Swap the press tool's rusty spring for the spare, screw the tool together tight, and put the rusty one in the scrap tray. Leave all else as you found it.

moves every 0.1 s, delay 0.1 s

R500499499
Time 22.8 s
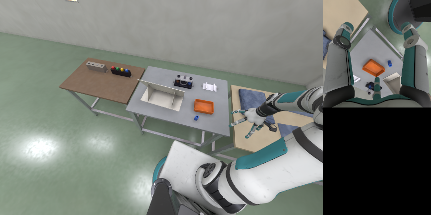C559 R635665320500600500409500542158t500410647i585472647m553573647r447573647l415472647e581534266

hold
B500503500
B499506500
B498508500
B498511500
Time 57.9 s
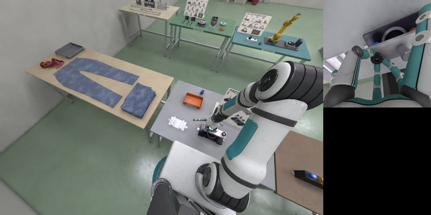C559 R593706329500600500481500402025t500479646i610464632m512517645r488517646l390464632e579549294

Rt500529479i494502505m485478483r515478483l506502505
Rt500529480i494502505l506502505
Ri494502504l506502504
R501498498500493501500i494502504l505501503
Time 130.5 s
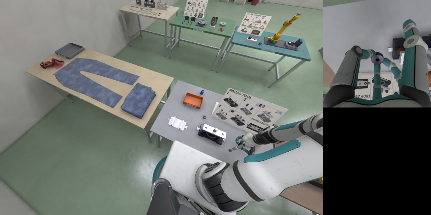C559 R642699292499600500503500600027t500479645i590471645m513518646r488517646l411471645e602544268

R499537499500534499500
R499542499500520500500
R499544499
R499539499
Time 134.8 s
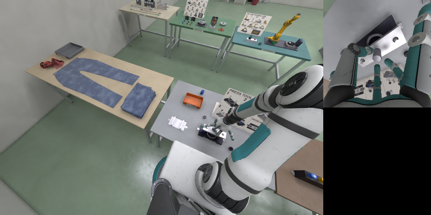C559 R607701322500600499543501590041t500471646i611464631m517523646r483524647l387464629e585545286

R500506499t500510500i502499498m494492500r506491500
Rt500511500m493491500r507490500
Rt500504498m498496498r503496498l501500501
Rt500512492i499500500m494491493r508490492l504501504
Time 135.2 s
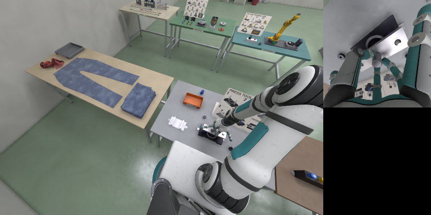C559 R607704322500600500543500590023t500482647i611464631m511516647r488516648l387464629e587548289

Rt500522483i496501503m488483485r513482484l506502505
Rt500527479i494502505m485479482r516477481l506502505
Ri495502504r516478481l506502505
Rt500528479i497501502m484479483r517477481l506502505
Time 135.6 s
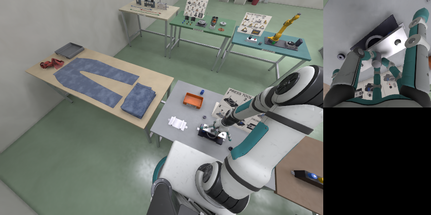C559 R607705322500600500543500590019t500484644i605466636m510514645r489515646l393465634e587548289

Ri498501501l506502505
Rt500527480l506502504
R501497499i502500499
R501496498
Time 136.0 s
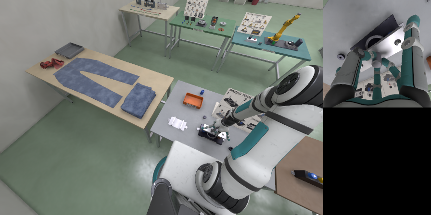C559 R607705322500600500543500590018t500484644i597468642m510514645r489515646l399467639e587548289

Rr517476480l504501502
Rl505502503
Rt500528478m484478481r518475479l505502503
Rl505502502
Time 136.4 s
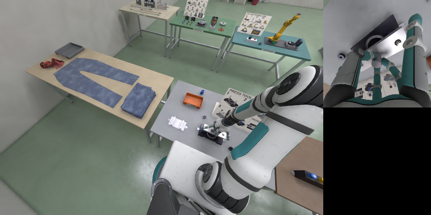C559 R607704321500600500543500590018t500484644i600468640m510514645r489515646l404469642e587548289

R501494499t500528479
R500489499l503501501
R500483499
R500479499
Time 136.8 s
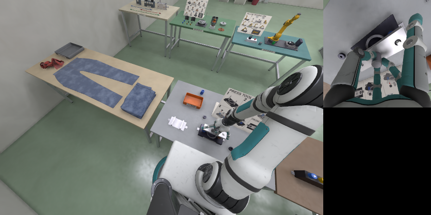C559 R607703321500600500543500590018t500484644i600468640m510514645r489515646l409471644e586546288

R499472499
R496466500
R486468504
R469476511
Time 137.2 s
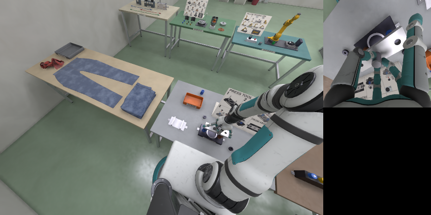C559 R607692322500600500543500590018t500484644i600468640m510514645r489515646l410471644e581540280

R455486515
R450493518
R449497518
R448498518
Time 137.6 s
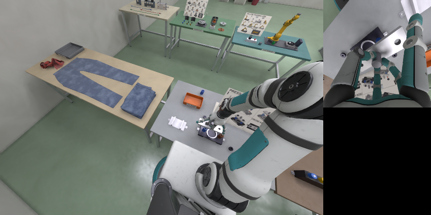C559 R590686328500600500543500590018t500484644i600468640m510514645r489515646l410471644e571536279

R448498518
R448497518
R449497518
R449498518
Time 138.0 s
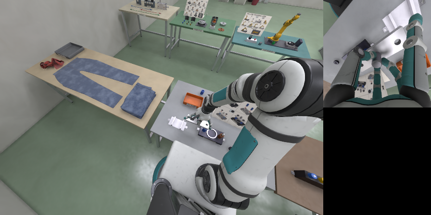C559 R568686336500600500543500590018t500484644i600468640m510514645r489515646l410471644e561537282

R448499518
R448500518
R456510515
R469528511
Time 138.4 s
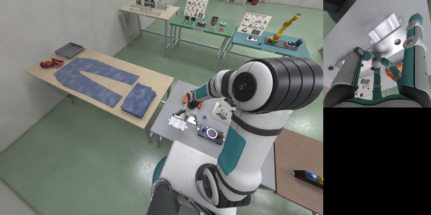C559 R546686343500600500543500590018t500484644i600468640m510514645r489515646l410471644e552539287

R483542506
R494547502
R499543499
R501535498
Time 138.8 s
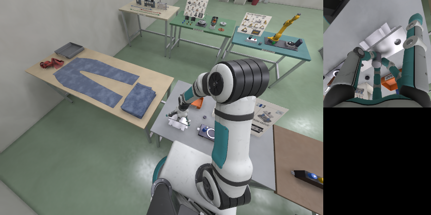C559 R537702347500600499543501590018t500484644i600468640m510514645r489515646l410471644e546550299

R501525498m482479481r518474478l501500501
R501516498
R501508498
R501501499
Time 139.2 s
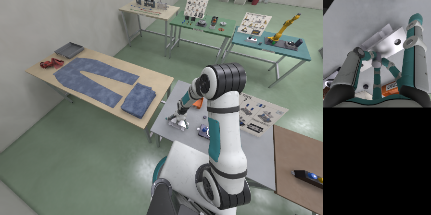C559 R537715346500600500543501590018t500484644i600468640m509514645r489515646l410471645e544558307

hold
hold
hold
hold
hold
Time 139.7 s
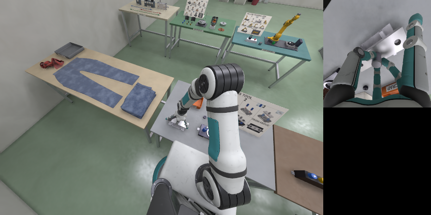C559 R537716347500600500543500590018t500484644i600468640m509514645r489515646l411471645e544559308

R501498499
hold
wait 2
R500500498t500515491m491488492r510486490
Rt500499500m500499500r500499500
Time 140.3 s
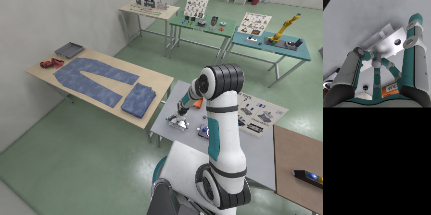C559 R537716347500600500543500590018t500484644i600468640m509514645r489515646l411471645e544559308

R500499499m500501500r500501500
Rm500501500
Rt500500499m500501499r500500499
Rr500500499
Rt500496500i501500499m503504500r497504500l498499499
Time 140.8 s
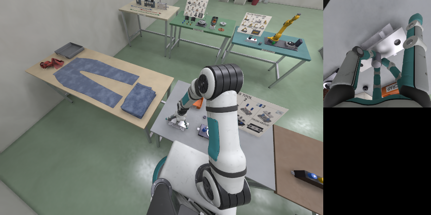C559 R537717347500600500543500590023t500482645i600468640m510516645r487517646l411471645e544560309

Rt500489501i506498495m507508501r494508500l488496493
Rt500488501i505498496m507508501r494508500l485495491
R501498498t500492501i512496490m505506501r497505500l486495491
R501493498t500497501r499502501l488496491
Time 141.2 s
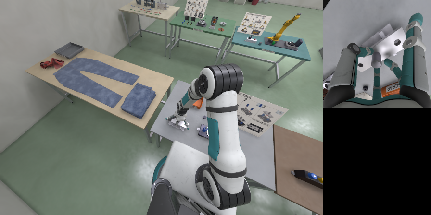C559 R537717347500600500543500590042t500471645i601467639m516523646r482524646l399467639e544560309

R501487499i508497493l491497492
R500477499l493498494
R502468498
R508460495
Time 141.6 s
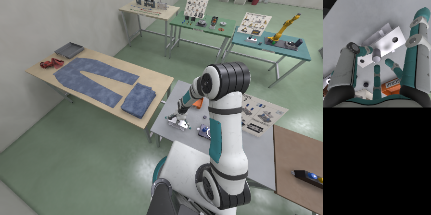C559 R537710347500600500543500590045t500469646i607465634m518525646r482525647l388464630e545556305

R518460492
R533473486
R546489481
R552498479
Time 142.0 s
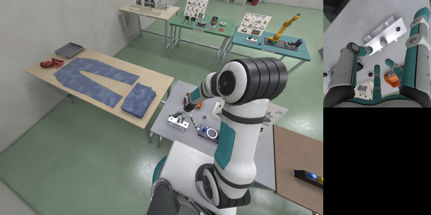C559 R548697343499600500543500590045t500469646i607465634m518525646r482525647l387463629e551545295

R553499479
R553499479
R552499478
R552499478
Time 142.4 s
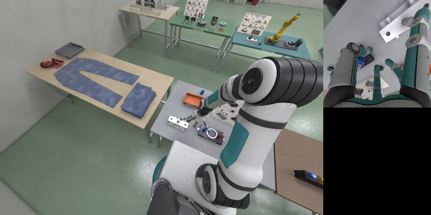C559 R570697334499600500543501590045t500469646i607465634m518525646r482525647l387463629e562542291

R553499479
R553500479
R553500479
R553500479
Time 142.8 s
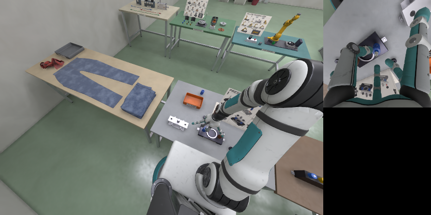C559 R592697326499600500543500590045t500469646i607465634m518525646r482525647l387463629e574542287

R553500479
R553501479
R550504480
R538519485
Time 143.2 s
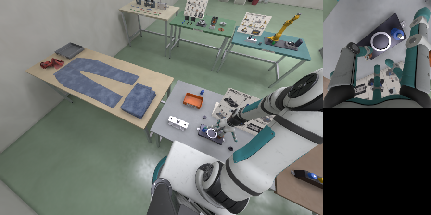C559 R614697318499600500543500590045t500469646i607465634m518525646r482525647l387463629e586543282

R523535490
R510539495
R503533499t500501501i506498495m500500501r501498500
R500523499t500504501m498497501r503495500
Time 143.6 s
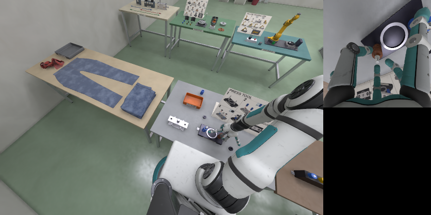C559 R622711314499600500543501590045t500469646i607465634m518525646r482525647l387463629e597552286

R499514499t500508500m496494500r505493500
R500506499t500506500m497495500r504495500
Rt500506500m497495500r504495500
Rt500504500m497496500
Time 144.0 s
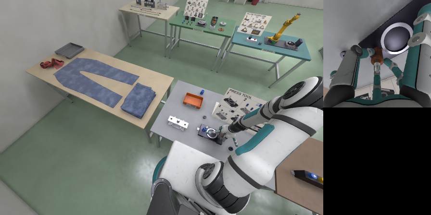C559 R622716314500600500543500590032t500476647i611464631m515520647r486519647l387463629e601557290

Rt500502499m499498499r502498499
Rt500505496i499500501m497496497r504495496l502501502
Rt500508495i495502504m496495496r505494495l506502506
Ri493502506l507502506
R500494499i494502505r504494497l507502506
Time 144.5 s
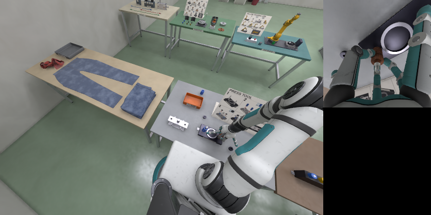C559 R622716314500600500543500590028t500479646i608465634m514518646r487517646l391465632e601557290

R500487499i494502505l506502505
R500478499l504501503
R499471499i496501503
R500467499t500509496m495495497r505493496l502501502
